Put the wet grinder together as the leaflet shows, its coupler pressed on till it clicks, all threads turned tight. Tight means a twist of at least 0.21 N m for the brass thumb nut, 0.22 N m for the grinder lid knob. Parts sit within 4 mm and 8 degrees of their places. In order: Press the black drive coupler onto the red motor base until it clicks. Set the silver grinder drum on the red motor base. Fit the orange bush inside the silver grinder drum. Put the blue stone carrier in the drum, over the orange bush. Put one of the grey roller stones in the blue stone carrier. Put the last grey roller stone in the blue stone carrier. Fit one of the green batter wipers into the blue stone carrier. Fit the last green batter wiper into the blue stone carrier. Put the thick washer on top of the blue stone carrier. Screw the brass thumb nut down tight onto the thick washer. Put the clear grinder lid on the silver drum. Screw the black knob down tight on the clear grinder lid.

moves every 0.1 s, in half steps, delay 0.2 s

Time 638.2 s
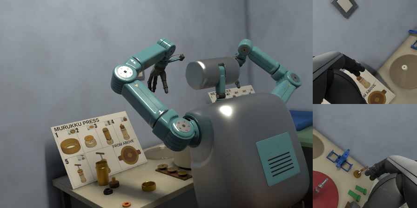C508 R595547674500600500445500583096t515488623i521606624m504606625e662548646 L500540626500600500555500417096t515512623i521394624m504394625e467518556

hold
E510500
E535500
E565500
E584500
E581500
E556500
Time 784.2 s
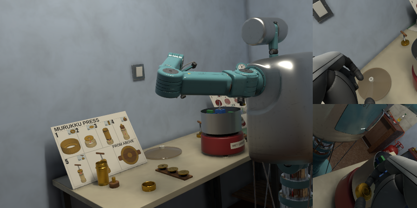C508 R609574688500600500458500409014t518526607i517566608m507545563e684529708 L524552630523597511544500410025t516481606i516425608m506457574e509524532

R405452457500506500500e405470499
R401466456500506500500e405474494
R399482457499506502500e407480488
R409500461499504502500
R425514467500504503500
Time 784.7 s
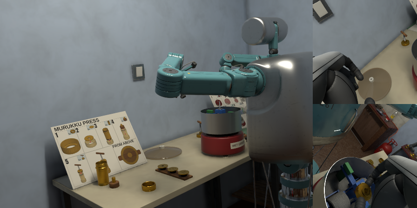C508 R585561678500600500454500411014t518526607i517566608m507545563e660522707 L524552630523597511544500410025t516481606i516425608m506457574e509524532

R452518479
R478510492
R496502499500500500500
hold
hold
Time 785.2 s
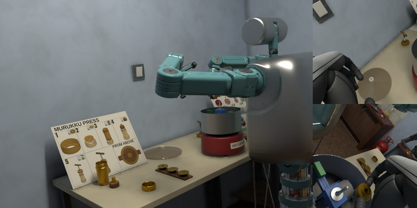C508 R571563672500600500452500412014t518526607i517566608m507545563e650523705 L524552630523597512544500410025t516481606i516425608m506457574e509524532

R518504492
R534508485
R533514486
R519520490
R507528495e509504502
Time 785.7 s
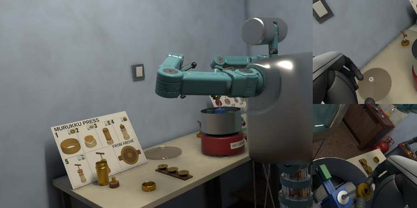C508 R576565669500600500452500412014t518526607i517566608m507545563e654523706 L524552630523597512544500410025t516481606i516425608m506457574e510524532

R501534498
R500534500
R500536500
R500530500
R500522500
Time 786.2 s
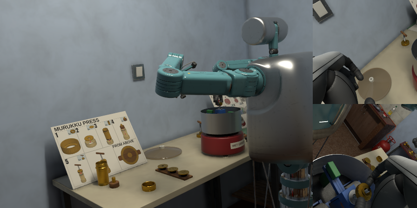C508 R577573669500600500452500412014t518526607i517566608m507545563e655527707 L524552630523597512544500410025t516481606i516425608m506457574e510524532

R500512500
hold
Rt499504498
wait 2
R500504500500542500500
R502504501500584500500e551462505
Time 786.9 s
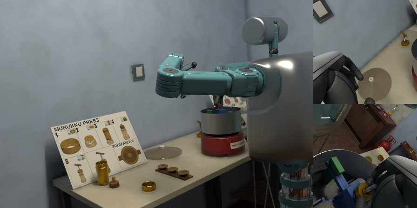C508 R577576669500600500452500412014t517526607i517565607m507545563e655528707 L524552630523597512544500410025t516481606i516425608m506457574e510524532

R502504501500594500500e549430498
R502502501500584500500e529406485 Le499500502
R502502501498576499500e513410479
R503504500498574499500
R503504500500572500500
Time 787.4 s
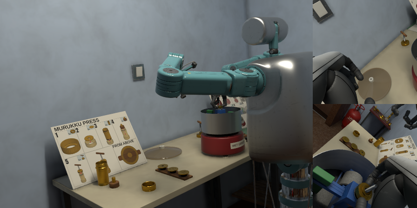C508 R578576669500600501408500460013t517527606i518565607m507545563e665511705 L524552629523597512544500410025t516481606i516425608m506457574e509524532

R503504500500574500500
R503504500500584500500
R503504500500598500500e441484483
R501504498500606500500
R501502498501612498500e402474460
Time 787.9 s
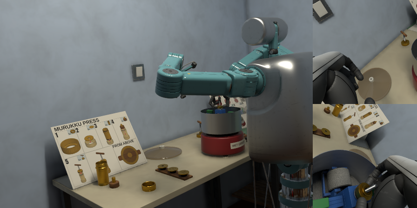C508 R578576670500600499404500527013t516527606i518566607m507545563e658504702 L524552630523597512544500410025t516481606i516425608m506457574e509524532

R501502498501614498500
R501502498501614498500e397488442
R501502498501612498500
R500504497500612497500t501503499i501494499
R500502497500584497500t500501499i500497499
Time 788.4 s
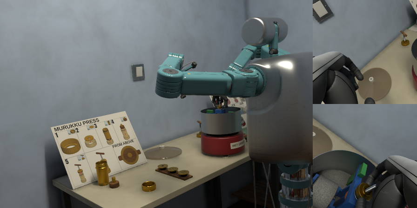C508 R579576669499600500470500595013t516527606i518566607m507545563e634500690 L524552629523597512544500410025t516481606i516425608m506457574e509524532

R500502497500544497500t500499500i500501500
R500504500500482500500e507492501
R500504503500426500500t500498500i500502500
R500500503498392499500t500497500i500502500
R500500503498384499500t499496501i500504500e589498553
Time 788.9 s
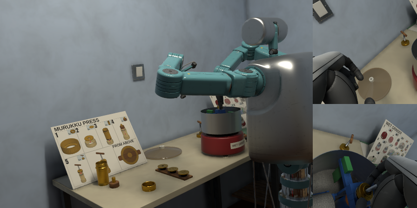C508 R578576669499600500503500600015t516526606i517567607m507545563e631500688 L523552629523597512544500410025t516481606i516425608m506457574e509524532

R499500502500382500500t499496500
R499500502500382500500t500499500i499503500m500499505
R499500502500384500500m500498507e605524547
R499500502499386502500m500498508e587518528
R497498500499398502500t501500500m500500506e560504513
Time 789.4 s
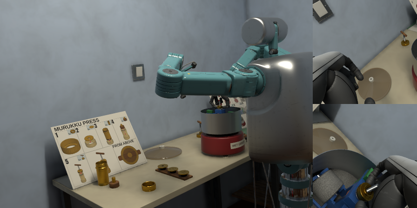C508 R578577669501600500416501554021t516521607i517572607m507544565e655504701 L524552629523597512544500410025t516481606i516425608m506457574e509524532

R496498502499414502500m500501505
R496498502499426502500
R494500500499428502500e508546518
R494498500500426500500e499582528
R498500499500422500500e490604526
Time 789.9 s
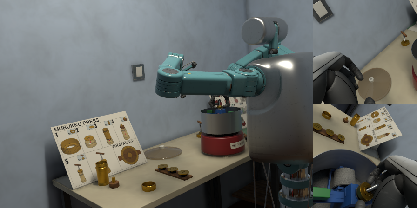C508 R578576669500600500403500476021t517522606i517572607m507544574e664508704 L524552629523597512544500410025t516481606i516425608m506457574e510524532

R500500497500414500500e473600516
R498500499500400500500
R500502497500388500500
R498500496499382502500e406526477
R498500496502382501500t501505500i501496500
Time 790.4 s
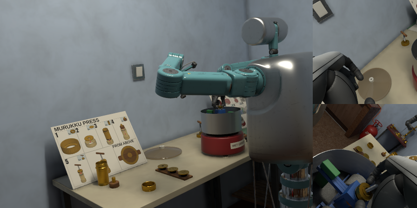C508 R577576669500600500448500415021t517522606i517572607m507544574e654529707 L524552630523597512544500410025t516481606i516425608m506457574e509524532

R498500496502382501500i501495500
R501500496503400500500e415496458
R501500498503442500500t499498500i500495500
R500500500503480500500t499497500i500495501
Ri500495500
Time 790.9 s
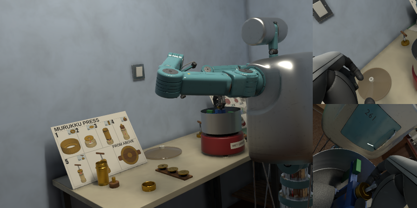C508 R577576668500600499539499408015t518525607i518567607m507544574e633531698 L523552630523597512544500410025t516481606i516425608m506457574e509524532

Rt500501499i500499499
Rt500504499i500498498m500500498
Rt501506498i501496497m500500497
R500500503500518500500m500500497
R500500503500560500500t501505499i501494498m500500497
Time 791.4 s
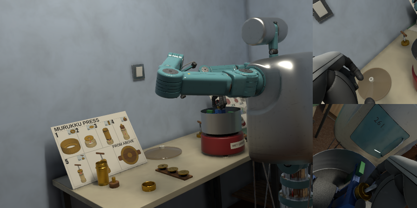C508 R577576668500600499542500409015t517525606i517565607m507544573e632531698 L524552629523597512544500410025t516481606i516425608m506457574e509524532

R500500503500598500500m500500497e584496541
R502500504500614500500m500500497
R502500504500618500500m500500497e603480534
R502502504500620500500
R502502501499612502500m500500497e582454513
